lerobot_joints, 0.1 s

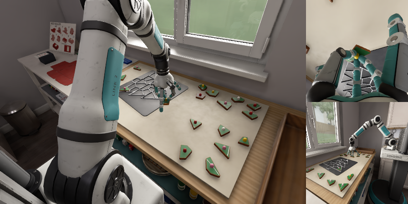R joints -23 34 98 -6 49 -71, 574 196 87, 0 -8 -100, -13 99 -8, 10, tips 0 -15 147, 102 -33 138, 7 9 147, -7 9 147, -101 -33 138. Torso joints 624. Base. Camera 44 -211 613, 56 53 -63, 64 -76 -7
{"j1.pos": -22.8, "j2.pos": 33.8, "j3.pos": 98.5, "j4.pos": -5.6, "j5.pos": 49.2, "j6.pos": -71.1, "grip.pos": 6, "thumb_x.pos": 0.0, "thumb_y.pos": -15.4, "thumb_z.pos": 146.5, "index_x.pos": 101.7, "index_y.pos": -32.9, "index_z.pos": 137.8, "middle_x.pos": 7.0, "middle_y.pos": 9.2, "middle_z.pos": 146.6, "ring_x.pos": -7.4, "ring_y.pos": 9.3, "ring_z.pos": 146.6, "little_x.pos": -101.0, "little_y.pos": -33.0, "little_z.pos": 138.0, "t1.pos": 623.7, "forward.pos": 0.0, "left.pos": 0.0, "turn_left.pos": 0.0}

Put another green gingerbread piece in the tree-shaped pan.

{"j1.pos": -25.9, "j2.pos": 37.5, "j3.pos": 92.2, "j4.pos": -5.9, "j5.pos": 50.1, "j6.pos": -87.4, "grip.pos": 0, "thumb_x.pos": 0.0, "thumb_y.pos": -11.6, "thumb_z.pos": 145.0, "index_x.pos": 101.8, "index_y.pos": -32.8, "index_z.pos": 137.7, "middle_x.pos": 4.8, "middle_y.pos": 5.7, "middle_z.pos": 144.7, "ring_x.pos": -5.4, "ring_y.pos": 7.3, "ring_z.pos": 145.4, "little_x.pos": -100.7, "little_y.pos": -33.1, "little_z.pos": 138.0, "t1.pos": 623.7, "forward.pos": -0.1, "left.pos": 0.2, "turn_left.pos": 0.0}
